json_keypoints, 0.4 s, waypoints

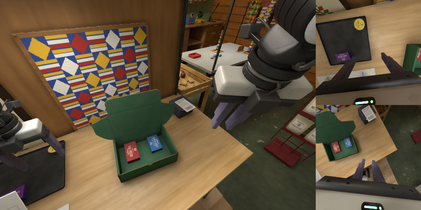R 336 -232 1110, 24 -8 -97, -32 -95 -1, 26. L 462 335 918, 2 0 -100, 29 -96 1, 100. Base. Camera 153 -18 1364, 75 -17 -64, -22 -98 0
{"right": {"points": [306.5, -223.3, 1226.3, 343.1, -210.3, 1110.4, 328.2, -254.3, 1110.1]}, "left": {"points": [459.4, 335.4, 1037.8, 479.6, 277.5, 918.3, 444.7, 392.8, 917.3]}, "base": [0.0, 0.0, 0.000]}

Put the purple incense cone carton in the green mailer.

{"right": {"points": [306.5, -223.2, 1226.4, 343.1, -210.4, 1110.5, 328.2, -254.4, 1110.2]}, "left": {"points": [427.8, 452.2, 1001.2, 446.1, 394.4, 881.5, 404.6, 507.4, 881.1]}, "base": [-0.1, 0.0, 0.000]}
